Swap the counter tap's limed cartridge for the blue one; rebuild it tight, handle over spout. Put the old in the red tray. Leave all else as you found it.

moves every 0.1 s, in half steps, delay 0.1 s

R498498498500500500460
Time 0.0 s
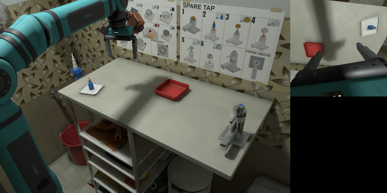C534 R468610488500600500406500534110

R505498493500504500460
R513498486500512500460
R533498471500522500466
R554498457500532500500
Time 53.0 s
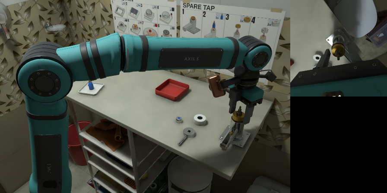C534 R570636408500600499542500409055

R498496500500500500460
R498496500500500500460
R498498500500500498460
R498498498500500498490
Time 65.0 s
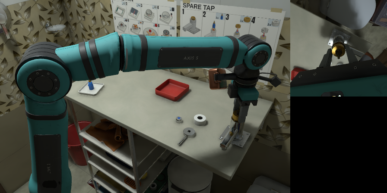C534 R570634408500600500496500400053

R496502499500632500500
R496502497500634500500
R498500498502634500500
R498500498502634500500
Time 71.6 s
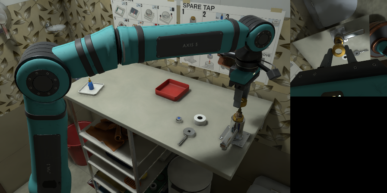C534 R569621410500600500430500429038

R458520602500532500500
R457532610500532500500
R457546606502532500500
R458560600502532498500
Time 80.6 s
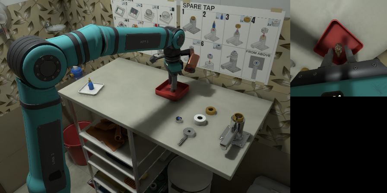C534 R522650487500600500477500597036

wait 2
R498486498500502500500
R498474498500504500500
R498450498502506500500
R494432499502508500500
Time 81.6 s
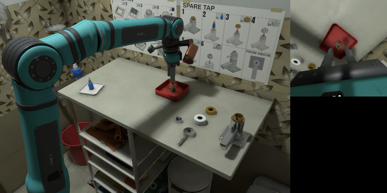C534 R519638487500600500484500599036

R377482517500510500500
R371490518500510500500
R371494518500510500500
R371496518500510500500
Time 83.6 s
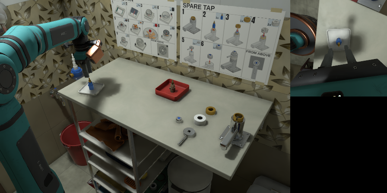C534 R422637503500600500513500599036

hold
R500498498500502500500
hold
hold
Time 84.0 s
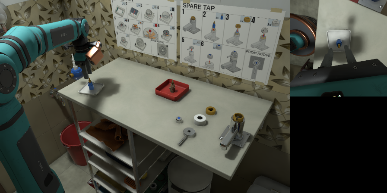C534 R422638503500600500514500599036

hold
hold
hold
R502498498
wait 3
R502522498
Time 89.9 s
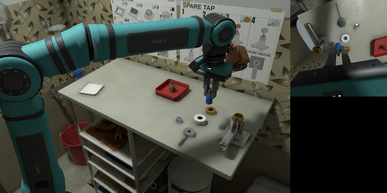C534 R550622421500600500425500566017

R596502435500480500500
R581510445498480500500
R557520461498480500500
R534522478498478498500
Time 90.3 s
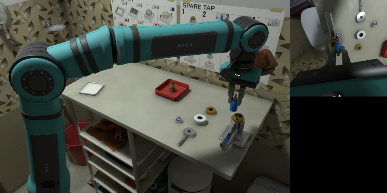C534 R567623410499600500417499556017

R512516490500482498500
R503508494500486498500
hold
R498498500
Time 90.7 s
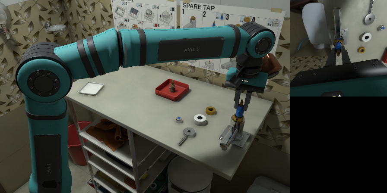C534 R570626408500600500412500547017

hold
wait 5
R496496499
R494496499
hold
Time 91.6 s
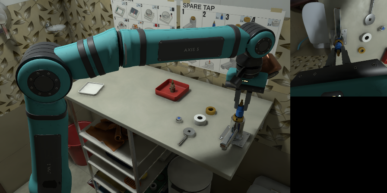C534 R570626409500600500412500547017

hold
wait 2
R498498498500498500500
R498500500
R498504500
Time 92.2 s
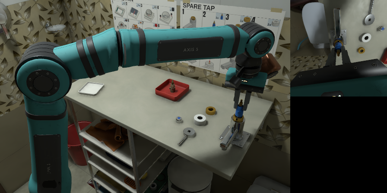C534 R570626409500600500412500547017

R498508500
R498510498
R498510498
R498510500
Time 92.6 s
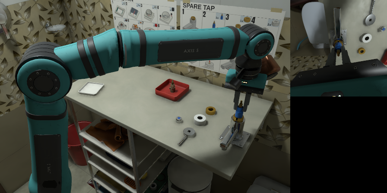C534 R570628409500600500411500546017

R498510500
R498510500
R498510498
R498510498
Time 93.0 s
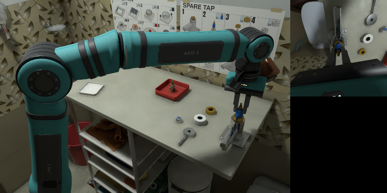C534 R570630409500600500411500546017

R498510498
R498508500
R498508500
hold
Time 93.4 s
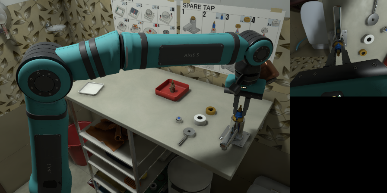C534 R570632409500600500411500546017

R496502497500500500519
hold
hold
R498496500
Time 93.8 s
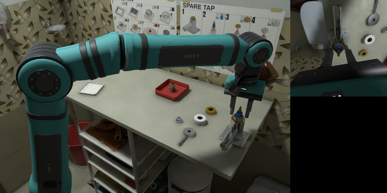C534 R570633408500600500411500546036

hold
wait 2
R498486500500494500500
R498474500500488500500
R496450499500478498500
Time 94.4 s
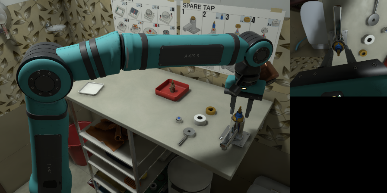C534 R570632409500600500410500545036

R496434501500474498500
R492436513500470500500
R484452532500468500519
R475482561500468500500
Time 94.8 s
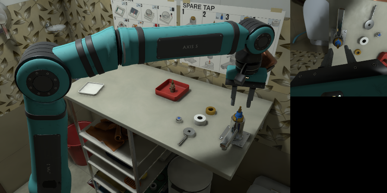C534 R570622410500600500405500530036

R463502585500468500500
R458520602500468500500
R455532608502468500500
R458546604502468500500
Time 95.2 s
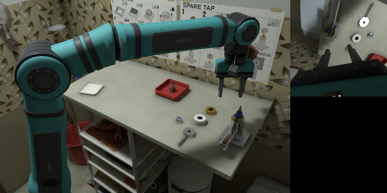C534 R564623425500600499401500511055

R459558596502468500500
R466576579500468500500
R473588562502468500500
R483588540502468500500
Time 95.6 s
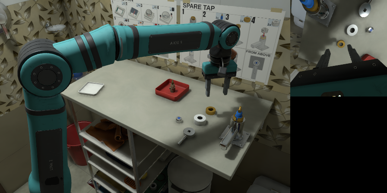C534 R558635441500600499400500491055

R490576523502470500500
R495554507500474500500
R496534501500480500500
R496516499500488500500
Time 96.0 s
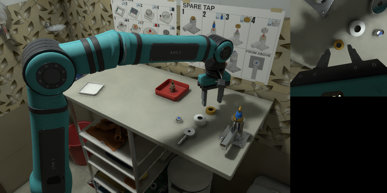C534 R556648445500600500403500474055

hold
hold
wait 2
R498506498
R498514498
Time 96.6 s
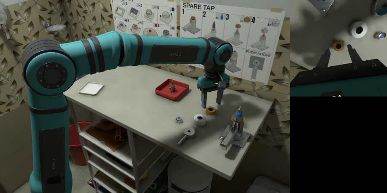C534 R556649445500600500405500470055

R498528498
R498534498
R496530497
R496518497
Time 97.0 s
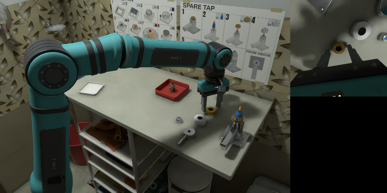C534 R556654445500600500405500470055

R498510500
R498508500
R498508500
hold
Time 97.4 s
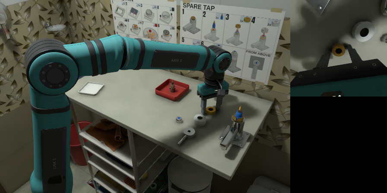C534 R556657445500600500405500470055

hold
R498496500500500500460
R498496500500500500460
R498496500500500500460
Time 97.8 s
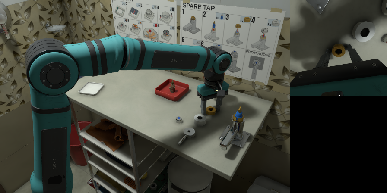C534 R556658445500600500405500470045

R496498497500500500461
hold
hold
R498498500
hold
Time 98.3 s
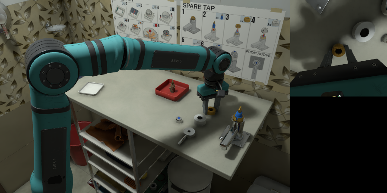C534 R556658445500600500405500470038

hold
R498490500500494498500
R498482500502488498500
R498464498502482500500
R498446498500476500500
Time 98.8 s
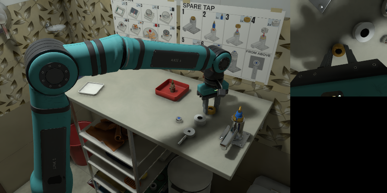C534 R556656445500600500406500466038

R499418496500474500500
R499396492500472500500
R506384477500472500500
R513386460500472500500
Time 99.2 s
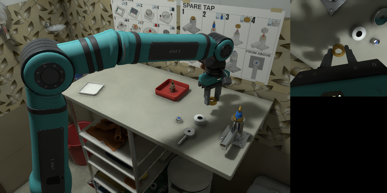C534 R556642444500600500412500452038

R523400435500472500500
R529414416500472500500
R534434398498472500500
R537450391498472500500
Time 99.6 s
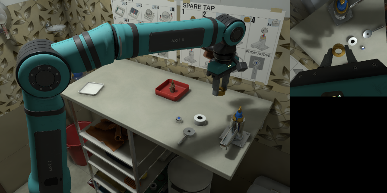C534 R561626433500600501422500438038

R538464389498472500500
R536476395500472500500
R529496414500472500500
R521516437498472498500
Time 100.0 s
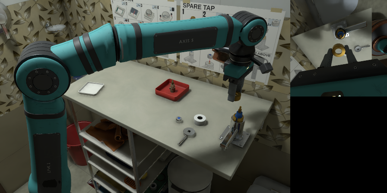C534 R567620414500600501434500425038

R512536464498470498500
R505546485498472500500
R499546496500476500500
R498538500500482500500
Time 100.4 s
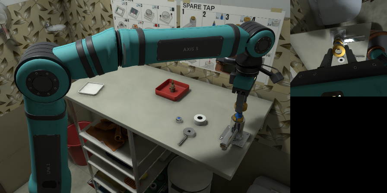C534 R570626408500600500448500415038

R496524499
R496514497
R498506500
hold
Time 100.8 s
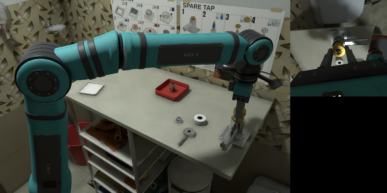C534 R570631408500600500453500412038

R498498500
hold
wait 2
R496500499
R496502499
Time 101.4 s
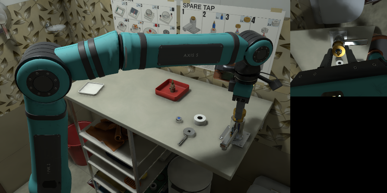C534 R570632408500600500453500412038

R496506499
R496506497
R498508498
R498508498
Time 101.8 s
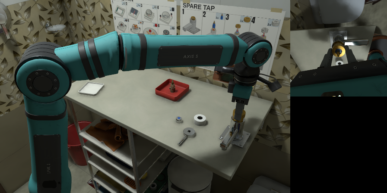C534 R570633408500600500453500412038

R498508500
R498508500
hold
hold
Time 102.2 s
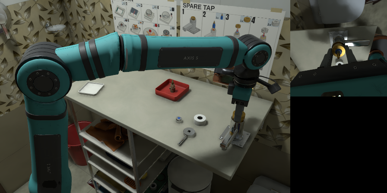C534 R570635408500600500453500412038

hold
R496500497500544500500
R498500498500588500500
R498500500500624500500
R498500500500632500500
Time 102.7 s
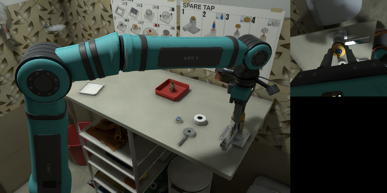C534 R570635408500600500436500424038

R498500500500634500500
R498500500500634500500
R498500500500634500500
R498500500500634500500
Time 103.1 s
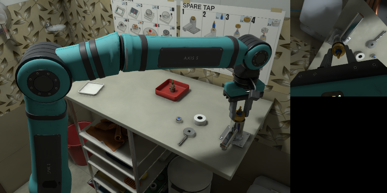C534 R570635408500600500400500492038

R498500500500634500500
R498500500500632500500
R498500498500632500500
R498500498500634500500
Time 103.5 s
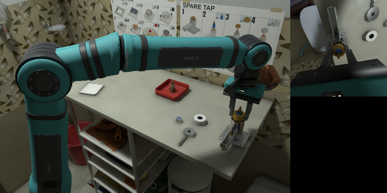C534 R570635408500600500425500566038

R498500498500634500500
R498500500500634500500
R498500500500634500500
R498500498500634500500
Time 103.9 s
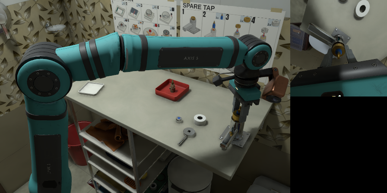C534 R570635408500600500494500600038

R498500498500634500500
R498500498500634500500
R498500498500634500500
R498500498500634500500
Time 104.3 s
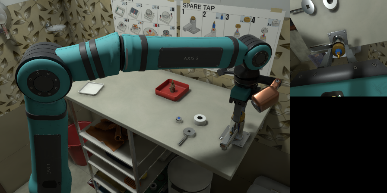C534 R570635408500600500568500574038

R498500498500634500500
R498500498500634500500
R498500498500634500500
R498500498500634500500
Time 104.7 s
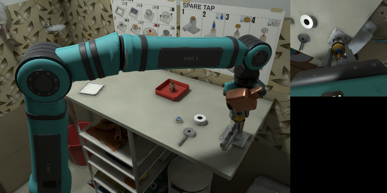C534 R570635408500600500600500503038

R498500498500634500500
R498500498500630500500
R498500498500606500500
R498500498500578500500
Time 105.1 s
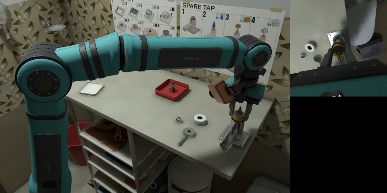C534 R570635408500600500572500430038

R498500498500544500500
hold
hold
hold
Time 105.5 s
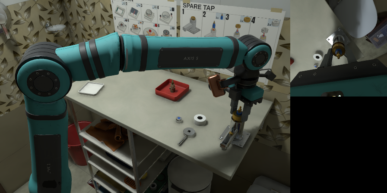C534 R570635408500600500543500410038

R498496500
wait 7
R498496500500492500517
R498498500500454500500
R498498498500410500500
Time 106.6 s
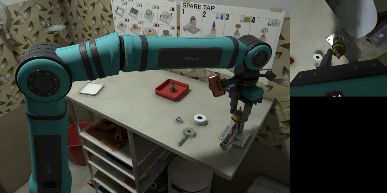C534 R570635408500600500545500411053

R498500498500376500500
R496498497500364498500
R496496499500362498500
R496494499500362498500
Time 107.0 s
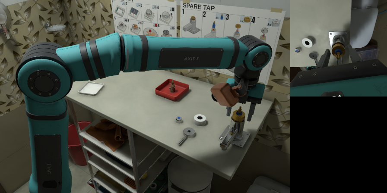C534 R570635408500600500593500462055

R498496498500362500500
R498498498498362500500
R498498498498362500500
R498496500500360498500
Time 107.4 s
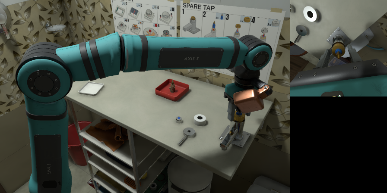C534 R570635408500600500590500543055

R498496500500360498500
R498496500500362500500
R496498499500362500500
R496498499500362500500
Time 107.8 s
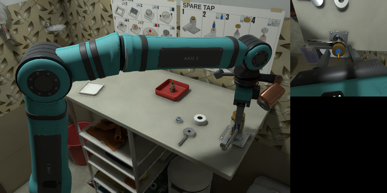C534 R570635408500600500528500596055

R496498497502362498500
R498496498500362498500
R498496498500362500500
R498496500500360500500
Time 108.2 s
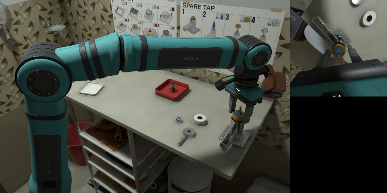C534 R570635408500600500448500585055

R498498500500360500500
R498498500502362500500
R496498497500362500500
R498496498500362500500
